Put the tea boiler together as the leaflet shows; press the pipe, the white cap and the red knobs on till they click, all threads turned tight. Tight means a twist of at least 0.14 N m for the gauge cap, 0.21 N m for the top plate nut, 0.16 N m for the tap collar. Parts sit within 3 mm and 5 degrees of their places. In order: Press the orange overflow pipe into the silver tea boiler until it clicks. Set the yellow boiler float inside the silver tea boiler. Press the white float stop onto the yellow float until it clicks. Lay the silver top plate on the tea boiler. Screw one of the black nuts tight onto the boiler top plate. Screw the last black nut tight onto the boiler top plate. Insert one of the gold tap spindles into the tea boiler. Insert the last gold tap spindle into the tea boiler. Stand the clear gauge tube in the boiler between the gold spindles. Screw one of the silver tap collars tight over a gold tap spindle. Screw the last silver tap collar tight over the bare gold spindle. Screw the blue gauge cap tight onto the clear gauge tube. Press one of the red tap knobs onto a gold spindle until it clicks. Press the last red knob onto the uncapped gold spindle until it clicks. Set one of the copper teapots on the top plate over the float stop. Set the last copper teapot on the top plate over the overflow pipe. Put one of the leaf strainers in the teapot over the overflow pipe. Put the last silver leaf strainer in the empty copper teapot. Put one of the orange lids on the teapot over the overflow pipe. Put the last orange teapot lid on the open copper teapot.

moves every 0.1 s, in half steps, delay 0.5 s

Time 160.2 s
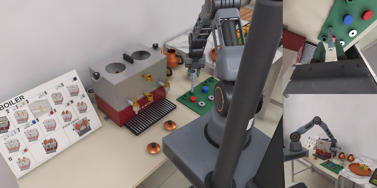C539 R557688510500600500599500486026e562576451

R500494500
R500486500
R501480498
R501460498
R498432499
R489406494500496500500
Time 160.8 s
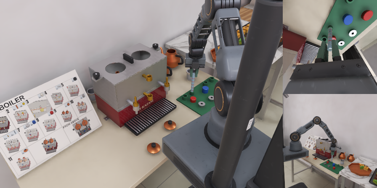C539 R557688510500600500599500486014e562576451

R476392485500492500500
R460394473498486499500
R440404460498480499500
R424418452500474500500
R416430445500470500500
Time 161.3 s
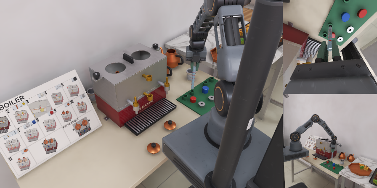C539 R557675509500600500599500487014e563571446

R412434443500470500500
R410436442497470501500
R410436442497470501500
R409436444500468500500
R409436442500468500500
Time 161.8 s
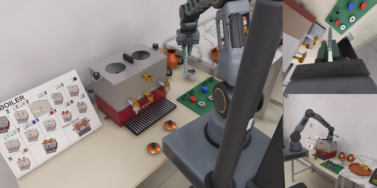C539 R542649499500600501600500505014e559558428

R409436442499470502500
R417450448499472502500
R428474456498474499500
R449498469498482499500
R476518485
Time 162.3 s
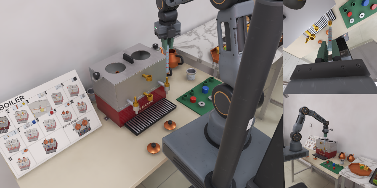C539 R518631483500600501594499534014e555552413

R495522497
R499514502
R500506500
hold
hold
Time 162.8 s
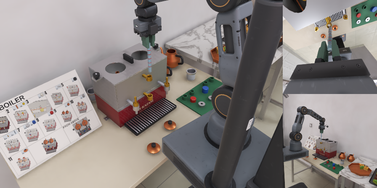C539 R499623471501600500585499553014e553551408

hold
R499506502
R497510501
R497512501
R498514499
R500522500
